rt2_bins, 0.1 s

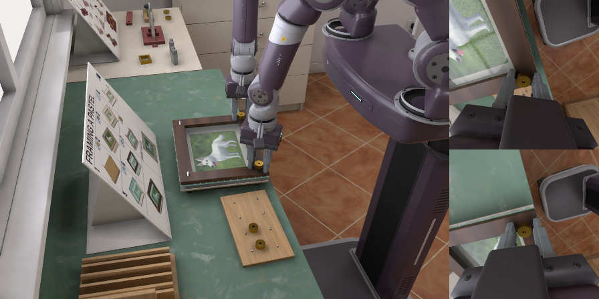R 333 -232 68, 0 0 -100, -99 12 0, 32. L 344 1 68, 0 0 -100, -85 52 0, 31. Base. Camera 620 822 792, -17 -77 -62, -98 21 1

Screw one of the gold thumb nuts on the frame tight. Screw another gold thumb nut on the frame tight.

0 128 128 128 128 129 171 170 128 128 128 128 128 172 172 128 128 128
